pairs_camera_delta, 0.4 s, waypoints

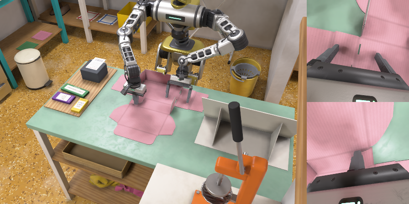R -93 0 1499, 3 73 69, -93 -24 29, 0. L 133 -23 1533, -16 95 27, -93 -24 28, 110. Base. Camera 1062, -2 -72 -69

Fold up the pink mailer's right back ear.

R: position x=-15 y=+14 z=-14 rotation rx=-0.1 ry=+0.1 rz=+0.0 | L: position x=+1 y=+13 z=+12 rotation rx=+0.9 ry=+0.4 rz=-0.6 grip=+1 | base forward=+0 left=+0 turn_left=+0.0
